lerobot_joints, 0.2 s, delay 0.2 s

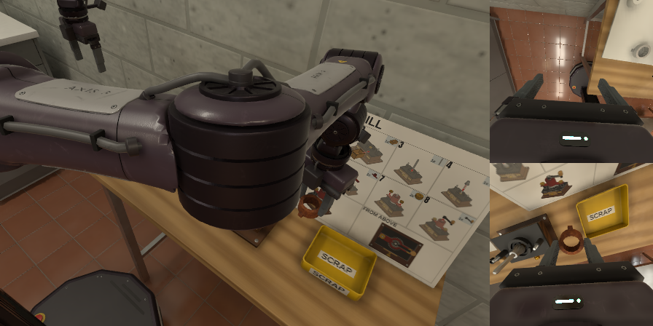R joints 118 73 -128 83 -80 9 -69, 453 -509 158, 0 0 -100, -23 -97 0, 49. L joints 124 53 -125 110 -77 16 142, 456 270 214, 0 0 -100, 0 -100 0, 110. Torso joints 813. Base. Camera 41 -599 625, 61 39 -69, 59 -80 7
{"right_j1.pos": 117.6, "right_j2.pos": 73.3, "right_j3.pos": -127.9, "right_j4.pos": 82.8, "right_j5.pos": -79.6, "right_j6.pos": 9.1, "right_j7.pos": -68.8, "right_grip.pos": 45, "left_j1.pos": 124.0, "left_j2.pos": 53.3, "left_j3.pos": -125.0, "left_j4.pos": 109.9, "left_j5.pos": -76.9, "left_j6.pos": 16.0, "left_j7.pos": 142.4, "left_grip.pos": 100, "t1.pos": 813.0, "forward.pos": 0.0, "left.pos": 0.0, "turn_left.pos": 0.0}

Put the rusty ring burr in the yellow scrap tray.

{"right_j1.pos": 104.1, "right_j2.pos": 70.1, "right_j3.pos": -126.6, "right_j4.pos": 63.8, "right_j5.pos": -70.6, "right_j6.pos": 14.5, "right_j7.pos": -31.6, "right_grip.pos": 36, "left_j1.pos": 123.8, "left_j2.pos": 53.3, "left_j3.pos": -125.1, "left_j4.pos": 109.8, "left_j5.pos": -76.7, "left_j6.pos": 15.8, "left_j7.pos": 142.3, "left_grip.pos": 100, "t1.pos": 815.0, "forward.pos": -0.1, "left.pos": 0.0, "turn_left.pos": 0.0}
